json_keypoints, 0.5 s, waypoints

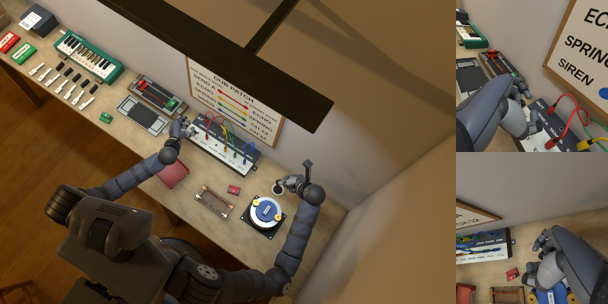R 564 -263 193, -18 78 -60, 71 -32 -63, 13, tips 17 27 106, 18 67 108, 6 43 74, -10 41 66, -21 39 60. L 617 171 111, 72 -35 -60, -45 -89 -3, 13, tips 18 -28 106, 17 -67 107, 6 -43 74, -10 -40 66, -21 -39 59. Base. Camera 53 -301 1647, 32 17 -93, 51 -86 2
{"right": {"points": [584.8, -357.1, 264.6, 552.0, -257.9, 203.3, 575.1, -268.3, 182.8], "thumb": [17.5, 27.4, 106.0], "index": [17.5, 66.7, 107.7], "middle": [5.8, 43.2, 73.7], "ring": [-9.7, 40.6, 66.5], "little": [-21.4, 39.1, 59.8]}, "left": {"points": [530.4, 213.0, 182.6, 609.8, 157.0, 110.3, 624.4, 186.0, 111.2], "thumb": [17.8, -27.5, 106.4], "index": [17.5, -67.0, 107.5], "middle": [5.8, -43.1, 74.2], "ring": [-9.8, -40.2, 65.7], "little": [-21.0, -39.1, 59.5]}, "base": [0.0, 0.0, 0.000]}

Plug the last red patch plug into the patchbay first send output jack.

{"right": {"points": [584.4, -357.0, 264.8, 551.6, -257.8, 203.6, 575.1, -268.3, 182.8], "thumb": [17.7, 26.8, 106.6], "index": [17.5, 66.4, 107.7], "middle": [5.7, 43.3, 73.9], "little": [-21.0, 39.1, 59.5]}, "left": {"points": [396.9, 225.6, 198.9, 466.4, 156.1, 128.2, 486.0, 182.1, 129.5], "index": [17.0, -67.5, 107.4], "middle": [5.7, -43.3, 73.5], "ring": [-9.8, -40.3, 65.3], "little": [-21.4, -39.1, 58.8]}}
